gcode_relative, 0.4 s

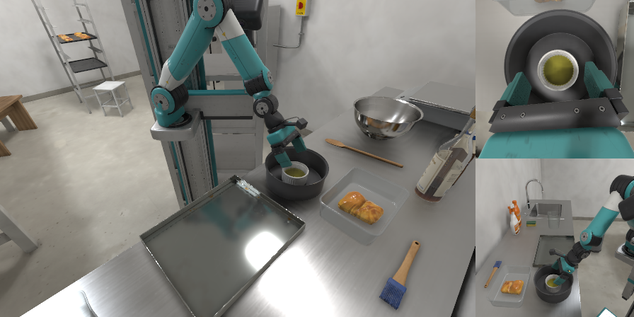R 421 350 102, 35 50 -79, 82 -58 0, 94. Camera 1044 216 563, -79 -7 -61, -6 100 -4

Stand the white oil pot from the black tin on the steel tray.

G91 G1 X7.3 Y8.6 Z-34.2
